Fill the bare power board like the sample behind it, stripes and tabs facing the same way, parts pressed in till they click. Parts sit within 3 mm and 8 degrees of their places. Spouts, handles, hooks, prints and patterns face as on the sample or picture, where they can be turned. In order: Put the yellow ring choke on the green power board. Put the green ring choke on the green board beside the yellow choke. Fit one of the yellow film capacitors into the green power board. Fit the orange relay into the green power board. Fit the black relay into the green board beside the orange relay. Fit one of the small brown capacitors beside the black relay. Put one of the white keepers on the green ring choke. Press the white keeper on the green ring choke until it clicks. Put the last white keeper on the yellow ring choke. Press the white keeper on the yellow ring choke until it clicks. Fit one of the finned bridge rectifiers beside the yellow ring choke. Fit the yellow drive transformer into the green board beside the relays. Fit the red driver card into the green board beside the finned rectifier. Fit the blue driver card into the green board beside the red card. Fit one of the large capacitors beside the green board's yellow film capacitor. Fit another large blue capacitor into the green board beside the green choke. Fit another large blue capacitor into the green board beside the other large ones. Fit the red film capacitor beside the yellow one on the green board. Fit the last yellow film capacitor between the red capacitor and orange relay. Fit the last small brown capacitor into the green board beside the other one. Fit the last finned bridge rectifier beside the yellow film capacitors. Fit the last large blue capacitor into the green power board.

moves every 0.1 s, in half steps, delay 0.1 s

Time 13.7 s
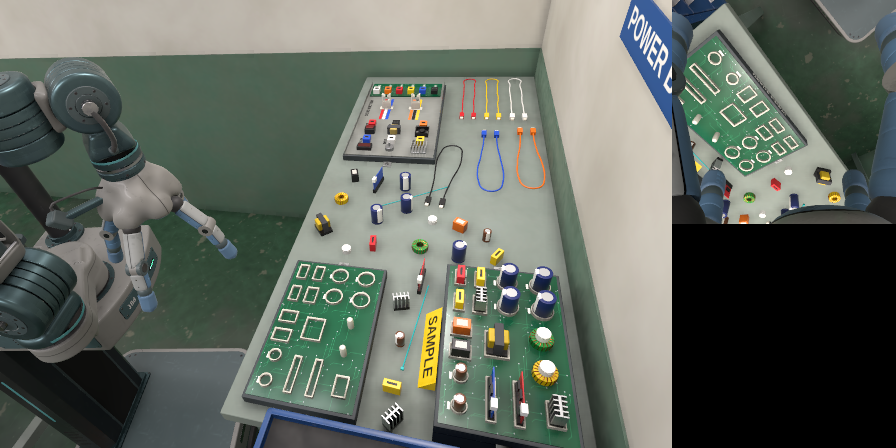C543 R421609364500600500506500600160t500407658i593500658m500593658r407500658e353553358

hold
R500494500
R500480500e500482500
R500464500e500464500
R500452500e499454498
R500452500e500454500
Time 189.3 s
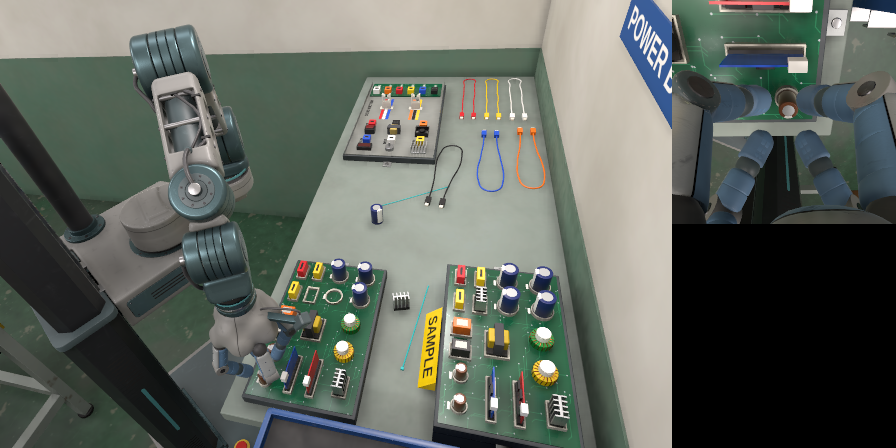C543 R450654344499600497416497446038t500471657i529500657m500529657r471500657e433552406

R594476557504460502500
R606494563505450503500
R610500565507444505500r499500500
R609502563507442505500m500501500
R610500565505440503500
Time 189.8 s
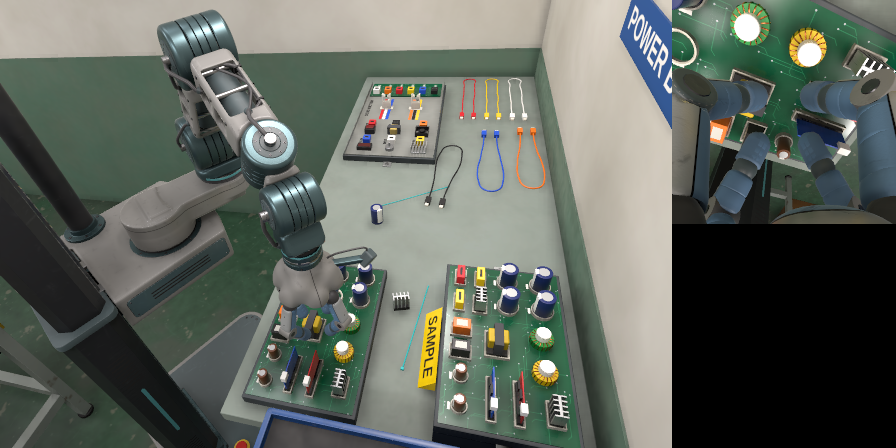C543 R475651359496600500445498417041t500470657i530500657m500530657r470500657e441552412

R609500566504442505500e550524523
R606502563504444505500
R602506561503450503500
R590512553501460504500
R571526542500472503500
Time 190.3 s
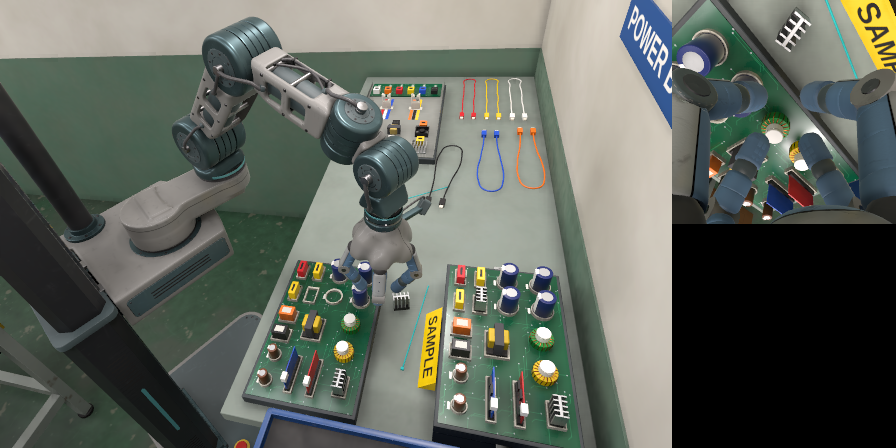C543 R503652376491600500492500400042t500470657i530500657m500531657r469500657e455558417

R551536531500482500500
R527536514502492499500
R509532505
R501518502
R498506501
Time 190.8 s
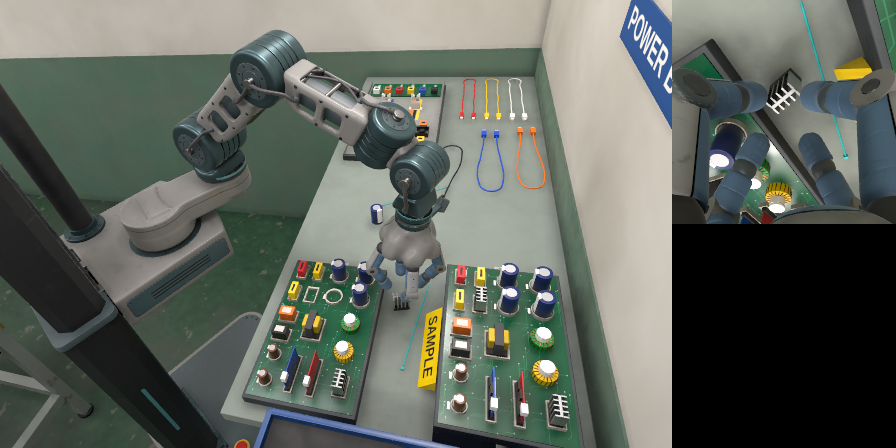C543 R512660381490599500503500400042t500470657i530500657m500531657r469500657e464565417

hold
hold
R497514500
R494530499
R494540499
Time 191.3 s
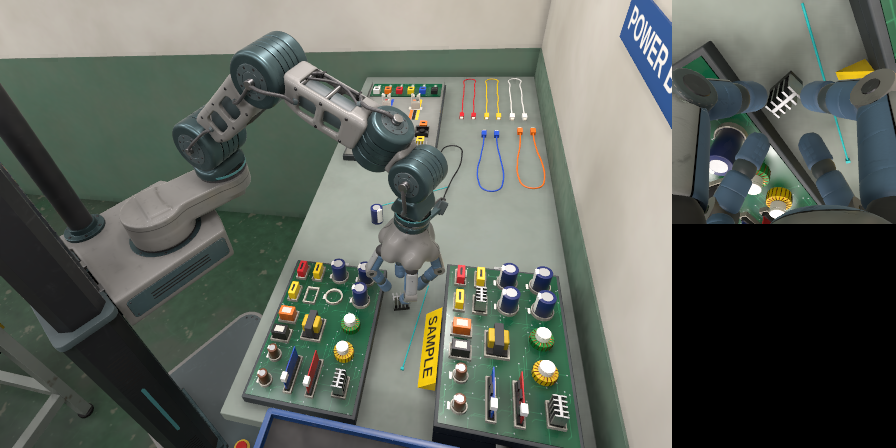C543 R512662381490600500503500400042t500470657i530500657m500531657r469500657e464565417

R496540501
R498532501
R500522500
R500510500
R500504500
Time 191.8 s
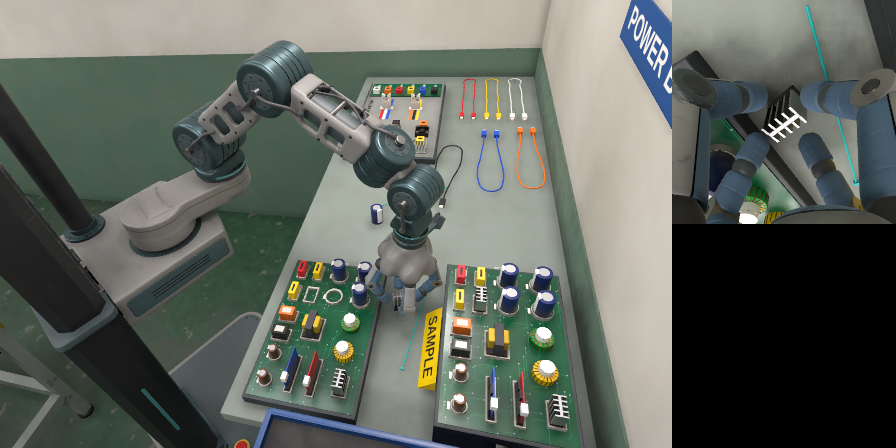C543 R511671381490599500503500400042t500470657i530500657m500531657r469500657e466568416

hold
hold
Rt500505500i495500500m500494500r505500500
Rt500511500i488500500m500488500r511500500
Rt500511500m500488500r511500500
Rt500511500i488500500m500488500r512500500
